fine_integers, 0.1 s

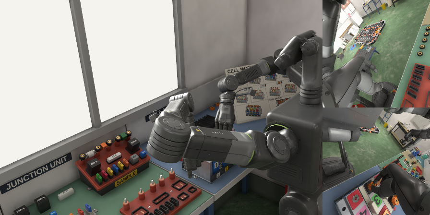R 338 -26 990, 0 -1 -100, -50 87 -1, 0, tips 15 35 125, 16 57 125, 6 44 74, -10 40 66, -21 39 59. L 247 332 1055, 0 0 -100, 83 -56 0, 20, tips 15 -22 124, 15 -71 126, 7 -43 74, -10 -40 66, -22 -39 59. Base. Camera -412 1020 1724, 68 -61 -41, -69 -72 -8
33819,-2557,98966,8065,-30332,178,0,1532,3540,12488,1602,5691,12501,649,4385,7426,-973,4032,6571,-2138,3893,5933,24663,33215,105482,27772,14646,-31,2013,1517,-2232,12445,1532,-7144,12569,657,-4346,7382,-1006,-4043,6635,-2157,-3869,5944,0,0,0

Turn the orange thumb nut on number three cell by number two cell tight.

33949,-2783,98331,1172,-31370,43,135,1538,3570,12484,1542,6085,12678,647,4378,7427,-976,4035,6581,-2102,3892,5922,24700,33202,105507,27779,14648,-28,2022,1531,-2238,12446,1529,-7182,12576,652,-4344,7388,-1008,-4046,6645,-2105,-3877,5884,-6,1,-2
